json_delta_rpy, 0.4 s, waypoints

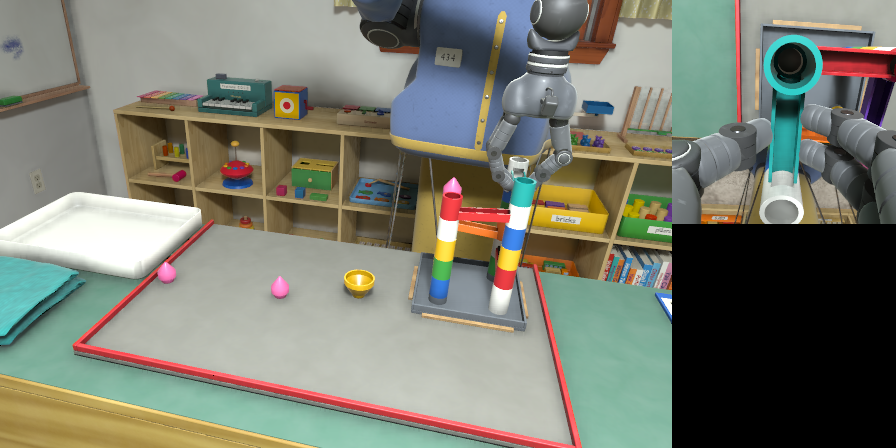R 505 183 255, 0 -1 -100, 21 -98 1, 17, tips 0 -19 176, 15 21 177, -15 21 177. Base. Camera 1354 229 548, -81 -38 -44, -44 90 3

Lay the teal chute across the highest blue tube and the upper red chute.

{"arm": {"position": {"x": 1.0, "y": -0.1, "z": 0.4}, "rotation": {"roll": 0.0, "pitch": 0.2, "yaw": 0.0}, "grip": 0.12, "thumb": {"thumb_x": 0.0, "thumb_y": -1.0, "thumb_z": 0.0}, "index": {"index_x": 0.0, "index_y": 1.2, "index_z": 0.1}, "middle": {"middle_x": 0.0, "middle_y": 1.2, "middle_z": 0.1}}, "base": {"forward": 0.0, "left": 0.1, "turn_left": 0.0}}
